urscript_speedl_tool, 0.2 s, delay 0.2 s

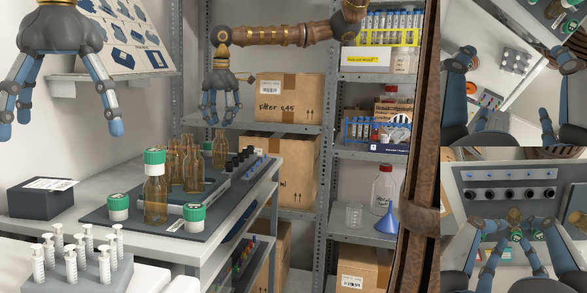R 2 219 1411, 0 100 0, -91 0 -42, 46, tips 0 -33 179, 33 0 179, 0 33 179, -33 0 179. L -253 107 668, 0 100 0, 50 0 87, 195, tips 0 110 179, 110 0 179, 0 -110 179, -110 0 179. Base. Camera 398, 0 22 98, 100 -1 0

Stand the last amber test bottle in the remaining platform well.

speedl(in_tool([0.003, -0.001, 0.078, 0.00, 0.00, 0.00]), a=5) # right
rq_move(195) # right
set_thumb([0.000, 0.005, 0.000]) # right
set_index([-0.006, 0.000, 0.000]) # right
set_middle([0.000, -0.006, 0.000]) # right
set_ring([0.008, 0.000, 0.000]) # right
speedl(in_tool([0.000, 0.000, 0.000, 0.00, 0.00, 0.00]), a=5) # left
rq_move(0) # left
set_thumb([0.000, 0.000, 0.000]) # left
set_index([0.000, 0.000, 0.000]) # left
set_middle([0.000, 0.000, 0.000]) # left
set_ring([0.000, 0.000, 0.000]) # left
set_base([0.000, 0.000, 0.00])
